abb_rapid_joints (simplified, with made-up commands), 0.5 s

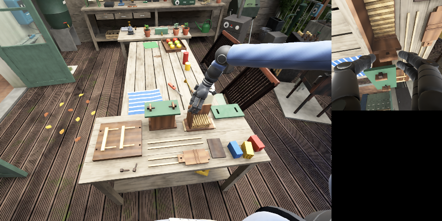R joints 94 50 -110 100 -58 14 -27, 764 -254 198, -3 36 -93, -98 19 11, 58, tips 0 -41 177, 15 40 178, -15 39 178. Torso joints 828. Base. Camera 137 -17 863, 67 -7 -73, -11 -99 0
MoveAbsJ [93.8,50.2,-109.9,99.5,-58.1,14.4,-27.3], v10, fine, tool0;
g_MoveTo 58.3;
Set_thumb [0.0,-41.0,176.6];
Set_index [15.2,40.2,177.8];
Set_middle [-15.2,39.4,177.8];
Set_torso [828.4];
Set_base [0.0,0.0,0.0];

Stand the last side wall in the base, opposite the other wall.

MoveAbsJ [103.1,51.3,-109.2,120.0,-65.4,-4.5,-10.4], v300, fine, tool0;
g_MoveTo 61.8;
Set_thumb [0.0,-42.8,176.7];
Set_index [15.2,40.4,177.7];
Set_middle [-15.2,41.9,177.8];
